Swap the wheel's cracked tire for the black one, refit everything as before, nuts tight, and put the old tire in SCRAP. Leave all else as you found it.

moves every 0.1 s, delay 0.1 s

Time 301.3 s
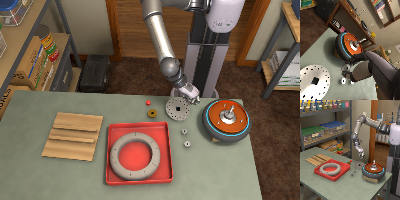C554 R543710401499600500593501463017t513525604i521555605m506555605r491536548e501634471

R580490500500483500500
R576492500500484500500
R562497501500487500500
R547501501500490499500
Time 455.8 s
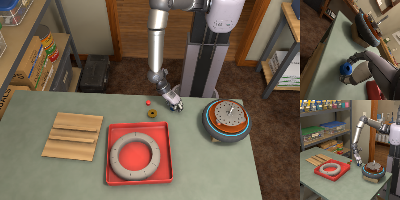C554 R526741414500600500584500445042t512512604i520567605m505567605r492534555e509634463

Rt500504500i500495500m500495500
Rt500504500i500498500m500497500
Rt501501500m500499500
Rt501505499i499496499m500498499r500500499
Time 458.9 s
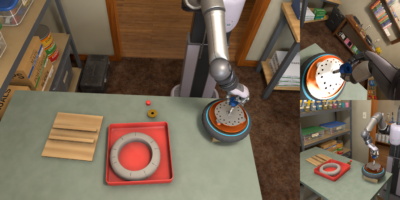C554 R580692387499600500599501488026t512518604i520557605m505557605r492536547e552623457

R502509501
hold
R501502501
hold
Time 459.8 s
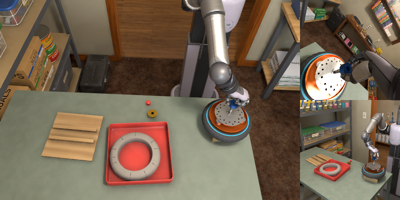C554 R581696387500600500599500489026t512518604i520557605m505557605r492536547e552625455

R501509501
hold
hold
hold
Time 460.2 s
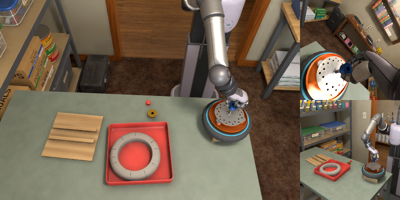C554 R581698387500600500599500489026t511518604i520557605m505557605r492536547e552626455

hold
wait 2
R501509501
R501519501
R501527501
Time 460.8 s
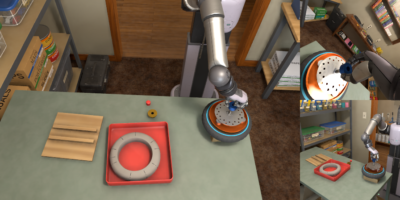C554 R581700387500600500599500489026t511518604i520557605m505557605r492536547e552626454

R500529501e501514492
R500524501
R500517501t502511498i500494499m500495499
R501509501t501504500i500498500m500498500
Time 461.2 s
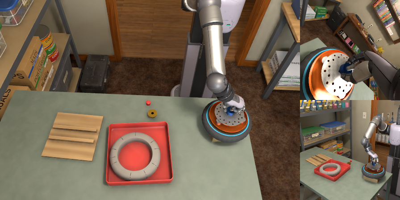C554 R581708387500600500599500489026t511518604i520557605m505557605r492536547e552630452

Rt500499500i500501500m500501500
Rt500498500i499502500m500502500
Rt500497500i499503500m500503500
Rt500496500i500504500m500504500
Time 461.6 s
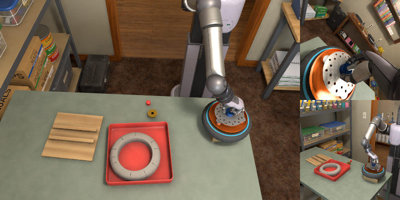C554 R581710387500600500599500489030t512516604i520559606m505559606r492536547e552631451

Rt500496500i500506500m500506500r500499504
Rt501498500r500498505
Rr500498506
Rr500499504
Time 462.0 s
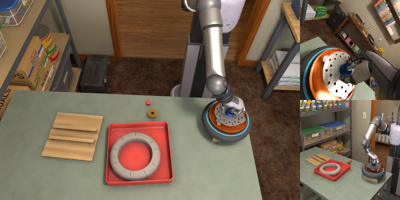C554 R581710387500600500599500489039t512513605i520564606m505565606r492534551e552631451

Ri500501500r500500503
hold
hold
R500483501r500500501
R500467501t500497500i500504500m500504500
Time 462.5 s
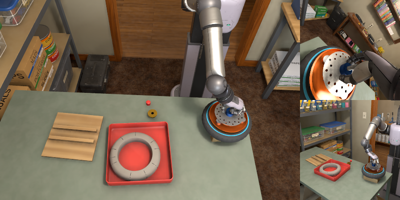C554 R581710387500600500599500489040t512512605i520566606m505565606r492534555e552631451

R499456501t500494500i500507500m500507500
R496457503500502500500t500494500
R487468505500504500500
R476481507500506500500
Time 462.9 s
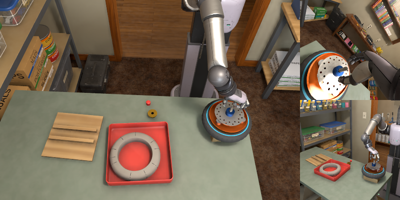C554 R580698387500600500599500488052t512507605i520572606m505572606r492534556e552626454

R459495510500509500500e481484512
R445507513500512500500e474485512
R432516516500515500500e467488512
R426524518500517500500e461492511
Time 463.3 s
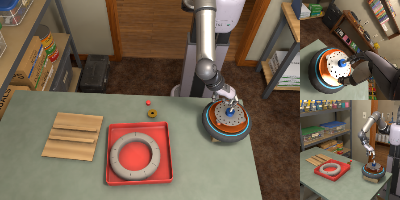C554 R567696390500600500597500478053t512506605i520572606m505572606r492534556e546621458

R423529519500518500500e458498509
R423532519500518500500e457503508
R423535519500518500500e457508507
R424537519500518500500e457513506
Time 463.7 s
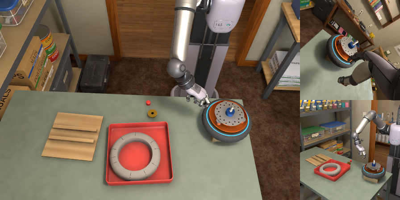C554 R543705395500600500591500459053t512506605i520572606m505572606r492534556e534619461

R425539519500518501500
R427540518500518501500
R430541517500517501500
R436541516500516501500
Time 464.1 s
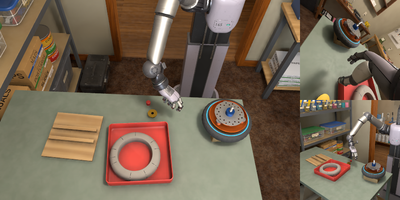C554 R519718401500600500582500442053t512506605i520572606m505572606r492534556e520624463

R450537513500513500500
R465532510500510500500
R482523505e489518497
R492516503500503501500
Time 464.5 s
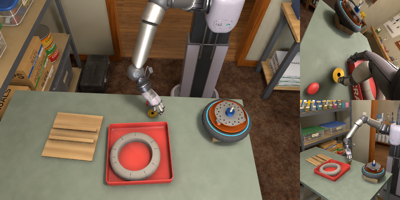C554 R503730404501600500573499431053t512506605i520572606m505572606r492534556e509633464

R498510501
R501506501
R501503500
hold
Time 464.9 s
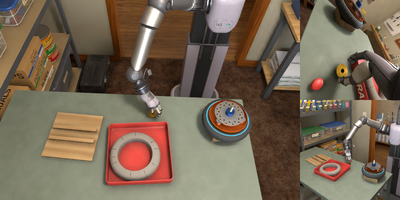C554 R502733405500600500572500430053t512506605i520572606m505572606r492534556e508636463

hold
hold
R500510500
R498520499t500505500i500497500m500496500
R498520499t500511500i500489500m500489500
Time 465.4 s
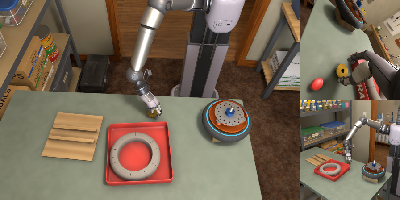C554 R502734404500600500572500430053t512506605i520572606m505572606r492534556e507636463

R499513499t500505500i500499500m500498500
Ri500499500m500498500
Ri500498500m500498500
Rt501506499i500493499m500494499r500500499
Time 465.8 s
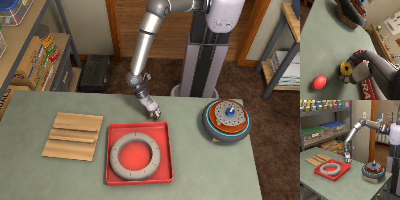C554 R501739404500600500572500430042t512512605i520568606m505567606r492534556e506641462

Rt501512498i500492499m500493498r500500497
Rt501515498i499493499m500493498
Rm500493498
R501499501t501515498i499492499m500492498r500500498
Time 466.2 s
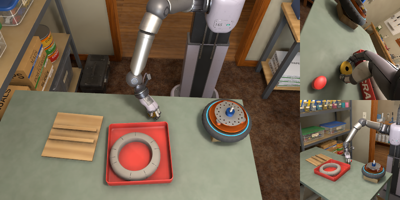C554 R501740404500600500572500430037t513514604i520564605m505564605r492534553e506641462

Rr500500498
Rr500500498
hold
Rr500500498
hold
R502497501
R507489500500498500500t500515497r500501498
R515478498500495500500
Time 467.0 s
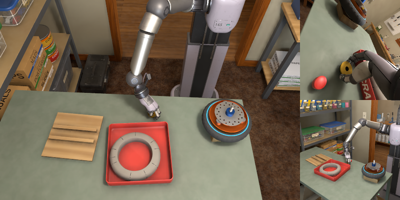C554 R501739404500600500572500430037t513514605i520563605m505564605r492534549e506641462

R529466494500491500500
R542457491500488500500
R555453489500486500500i499493499r500501499e533467497
R563452488500484500500e539467497
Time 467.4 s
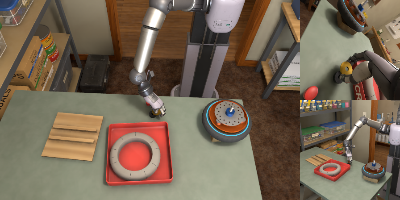C554 R508731402500600500577500436037t512514605i520563605m505564605r492535547e510634462

R569453487500483500500e542471496
R571455486500483500500e543475497
R573457486500483500500
R574459486500483500500
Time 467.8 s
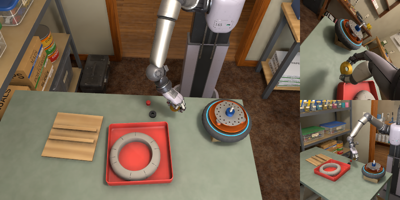C554 R528717398500600500587500450037t512514604i520563605m505564605r492536547e523625461

R575460485500483500500
R576461485500483500500
R577463485500484500500e543497494
R576466486500484500500e543502492
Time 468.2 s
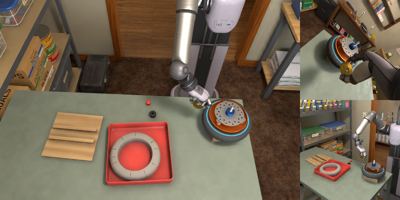C554 R551704393500600500594500467037t512514604i520563605m505564605r492536547e536620460

R571473487500485500500e539507491
R561480489500487499500e532511490
R545492492500491499500e522512491
R529501495500494499500
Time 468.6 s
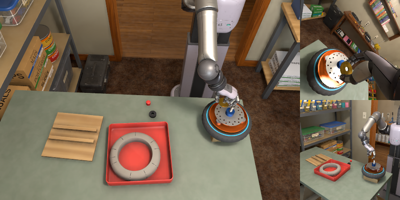C554 R574695389499600500599501483037t512514604i520563605m505564605r492536547e549622457

R515507498
R506509500
R502507500
R501505501
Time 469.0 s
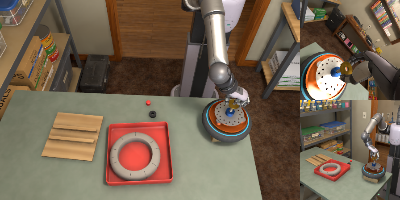C554 R581696387500600500599500488037t512514604i520563605m505564605r492536547e552625455

R501503501
hold
hold
hold
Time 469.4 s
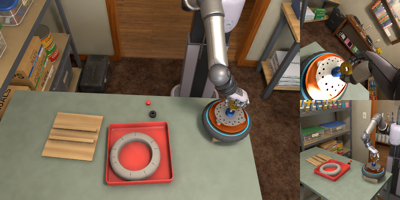C554 R581698387500600500599500488037t512514604i520563605m505564605r492536547e552625455

hold
hold
R500499501t502515497
R500499502
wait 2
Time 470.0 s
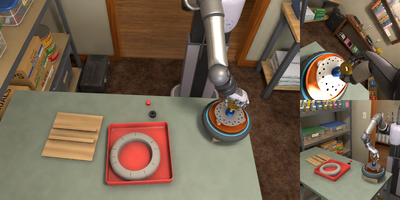C554 R581698387500600500599500488037t513514604i520563605m505564605r492536547e552625455

hold
R501501501
R500504501
R500507501
R500508501
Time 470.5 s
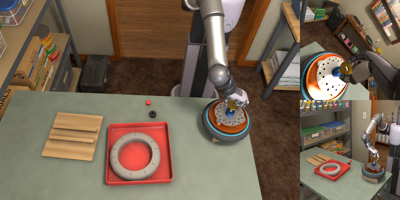C554 R581698387500600500599500488037t513514604i520563605m505564605r492536547e552625455

hold
hold
hold
hold
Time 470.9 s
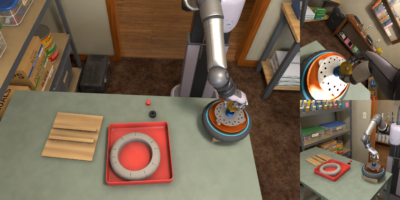C554 R581700387500600500599500488037t513514604i520564605m505564605r492536547e551626454

R501510501
R501519501
R501522501
R500518501t500511498i500494499m500494499
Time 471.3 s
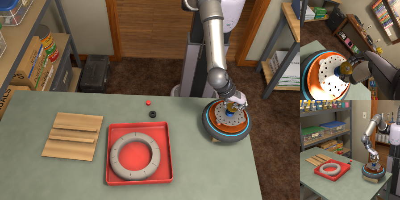C554 R581703387500600500599500488037t513514604i520564605m505564605r492536547e551627453

R500510501t500504500i500498500m500498500
Rt500499500i500501500m500501500
Rt500498500i500502500m500502500
Rt500497500i500503500m500503500
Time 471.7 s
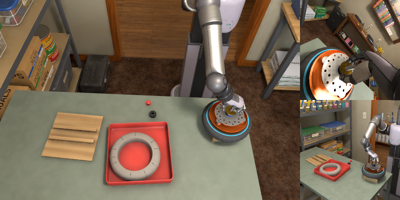C554 R581707387500600500599500488039t513513605i520564606m505565606r492536547e551629452

Rt500496500i500504500m500504500
Rt500496500i500505500m500504500r500499504
Rr500498505
Rr500498506
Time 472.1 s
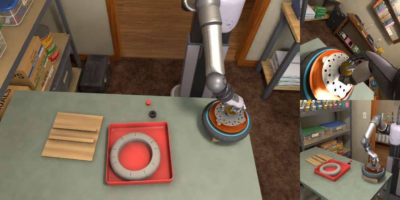C554 R581708387500600500599500488047t513509605i520569606m506569606r492535547e551629452

Rr500499505
hold
R501499501r500500502
hold
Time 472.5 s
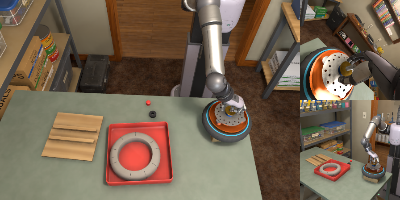C554 R581708387500600500599500488050t513508605i520571606m506570606r492534555e551629452

hold
R501485501
R501471501
R499462502
R496464503500502501500
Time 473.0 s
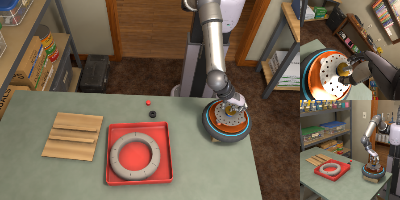C554 R581703387500600500599500488050t513508605i520571606m506570606r492533555e551628453

R487473505500504500500e498484511
R476485507500506500500t500503500i500497500m500497500
R461497510500509500500t500505500i499498500
R447508512500511500500t500503500i500497500
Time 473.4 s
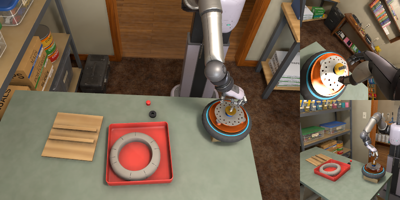C554 R576695389500600500599500484047t513509605i520569606m506569606r492533555e550623457

R436516515500514500500t500505500i500498500m500497500
R430523516500515500500t500499500i500499500m500500499
R428528518500516500500t500499500m500501500e462498509
R428530518500517501500
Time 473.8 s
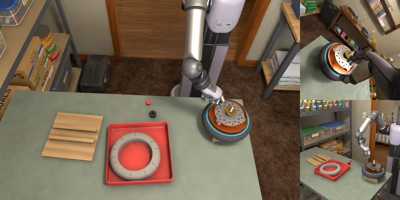C554 R556700392500600500595500470042t513512605i520567606m505567605r492533555e540619460

R429532518500517501500
R430534517500517501500
R430536517500517500500
R430537517500517500500e461519504
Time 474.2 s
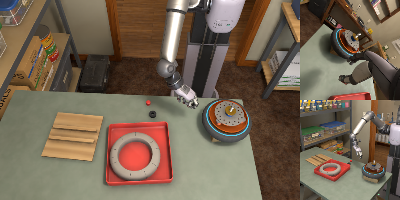C554 R533710398500600500588500453044t513511605i520567606m506568606r492533555e528620462

R432539517500517500500
R435540516500516501500
R444539514500514501500
R455536512500512501500
